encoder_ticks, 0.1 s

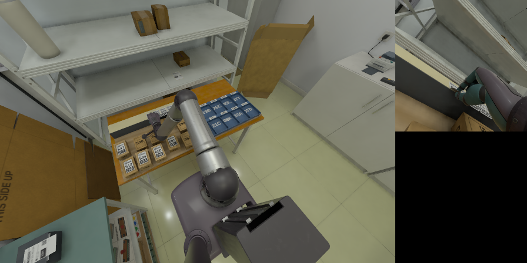R joints 7 81 27 85 2 -66 -28, 731 126 850, 71 0 -71, 71 1 71, 0, tips 15 40 125, 17 54 126, 6 43 74, -10 40 66, -22 39 60. Torso joints 745. Base. Camera 6 120 1619, 49 -27 -83, -47 -88 0
2124,2964,2357,3013,2066,1297,1734,0,15,40,125,17,54,126,6,43,74,-10,40,66,-22,39,60,745,0,0,2048

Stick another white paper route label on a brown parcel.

2125,2962,2357,3018,2067,1294,1733,0,15,44,123,17,49,124,6,43,71,-10,40,63,-21,39,57,745,0,0,2048
